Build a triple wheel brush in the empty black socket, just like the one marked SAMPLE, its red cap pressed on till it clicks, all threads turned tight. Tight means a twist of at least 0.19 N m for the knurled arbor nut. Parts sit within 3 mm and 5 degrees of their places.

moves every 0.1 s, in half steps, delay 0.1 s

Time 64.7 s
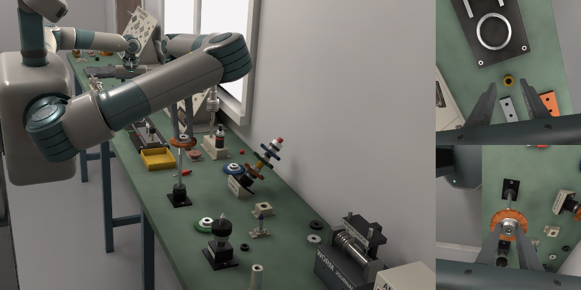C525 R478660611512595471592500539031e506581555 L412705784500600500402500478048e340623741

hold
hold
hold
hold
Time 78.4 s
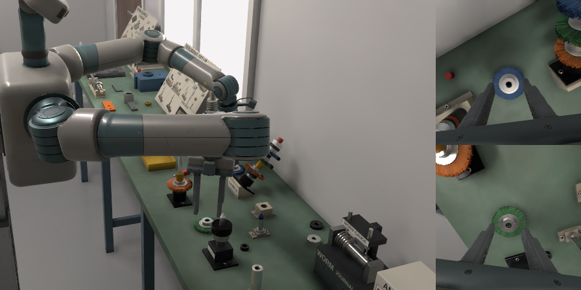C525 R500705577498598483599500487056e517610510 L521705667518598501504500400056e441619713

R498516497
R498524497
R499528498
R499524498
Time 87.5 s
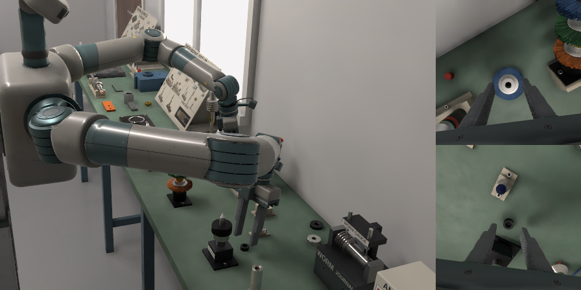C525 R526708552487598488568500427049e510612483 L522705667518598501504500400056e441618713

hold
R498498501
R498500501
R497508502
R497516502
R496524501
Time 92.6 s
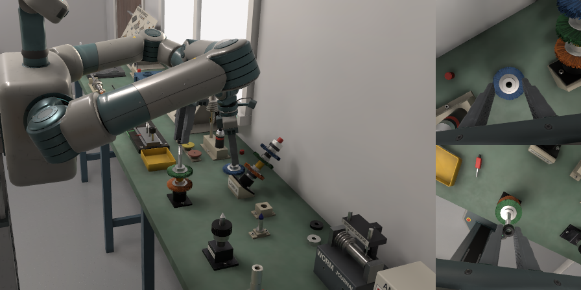C525 R476664613487598488568500427023e509581541 L521705667518598501504500400056e441618713

hold
hold
hold
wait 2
R499498496
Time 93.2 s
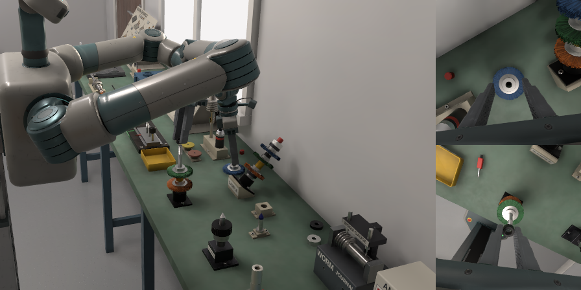C525 R476664613487598488568500427023e509581541 L521705667518598501504500400056e441618713

hold
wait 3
R499500498
R500504497
R500508497
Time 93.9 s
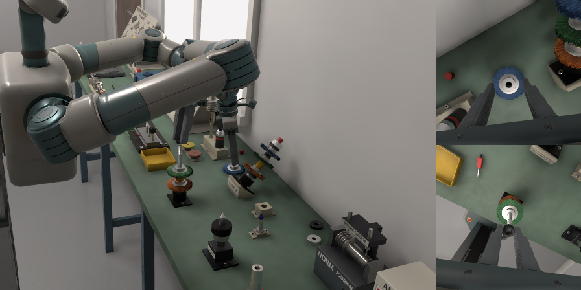C525 R476664612487598488568500427023e509581541 L521705667518598501504500400056e441618713

R499512496
R498512497
R498514497
R499510498e501504504
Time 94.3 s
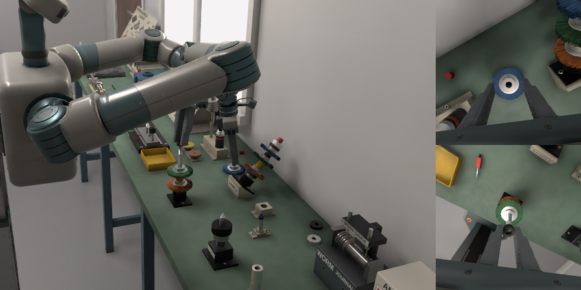C525 R477666612487598488568500427023e510582541 L521705667518598501504500400056e441618713

R499506498
hold
hold
hold
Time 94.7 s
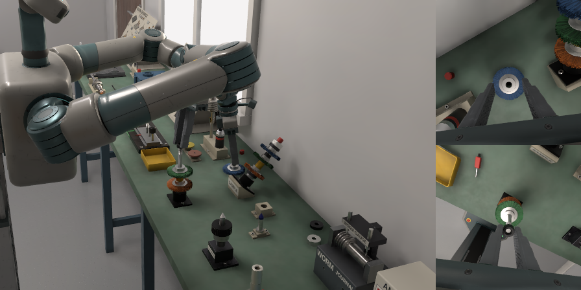C525 R477667612487598488568500427023e510582541 L521705667518598501504500400056e441618713

R499516498 L499506498
R499534498 L499516498
R499558498 L499524498
R499570498 L499526498
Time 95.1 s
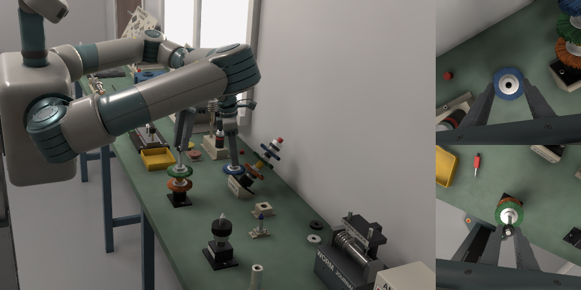C525 R477672612487598488568500427023e511585542 L521707667518598501504500400056e441619713

R499568498 L499522498
R496558498 L499516498
R497536500 L498510497
R499520498
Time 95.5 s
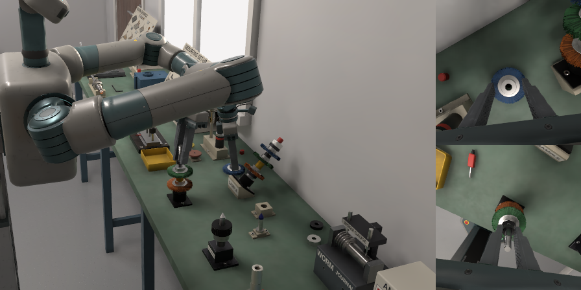C525 R477683612487598488568500427023e513592544 L522711667518598501504500400056e442621713

R499506498 L498502497
hold
hold
R499498498500500500525 L499498498500498500460
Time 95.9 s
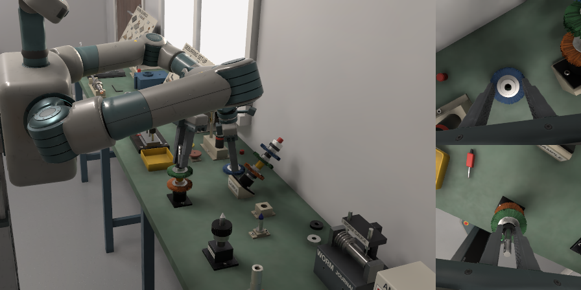C525 R477684612487598488568500427023e513592544 L521711667518598501504500400056e442622713

L499498498500498500460
L499498498500500500460
L499498498500500500490
L499498498500500500490
L497498500500500500490
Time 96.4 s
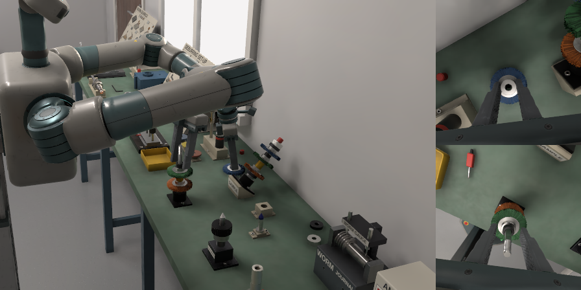C525 R477684612487598488568500427048e513592544 L522711667517598501505500400031e442622713

hold
hold
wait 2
R518496511502504496500e498494501
R544492525507508492500
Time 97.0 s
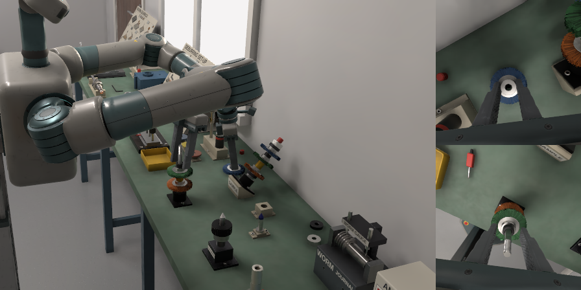C525 R477684613487599489568500426048e513592544 L521711667518598501505500400031e442622713

R581490532510512487500
R612490529514516485500
R631494514512516483500e509506458
R638500497512516483516e510510453 L499494496
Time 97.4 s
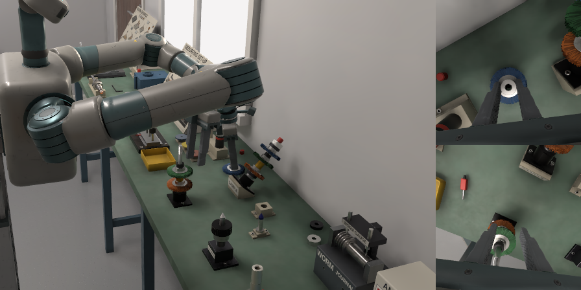C525 R494682618494600496561500421048e513591540 L521711667518598501505500400031e442622713

R638506481511514484500e511512444 L490478487500498500500
R637510470511514484500e510516440 L481456474500496500500
R634514459509512486500e510520440 L466428458500492500500
R632518453509512486500 L455406444500490500500
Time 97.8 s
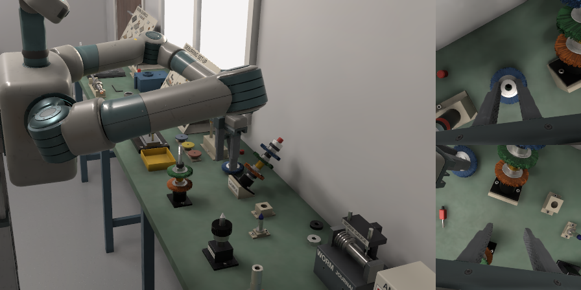C525 R521685612503600502554500416064e515593530 L518704662518598501508500400031e441618713

R630522450508512487500 L448392434500488500500
R628526447508510487500 L443390430501488502500
R626530445508510487500 L442392429500488503500e504428482
R625534446508510487500 L440392427500488503500
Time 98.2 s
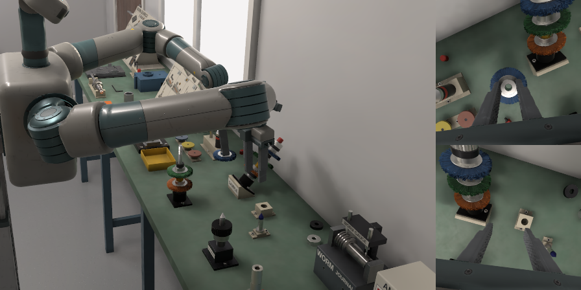C525 R540689605509599506549500413064e516599520 L510688652518598503514500401031e441607712

R622538443506510488500e506536468 L438394424498486501500
R620540443505510486500 L436398421498486501500
R618546444505510486500 L432402419498484501500
R616550445505510486500 L428410414500484503500
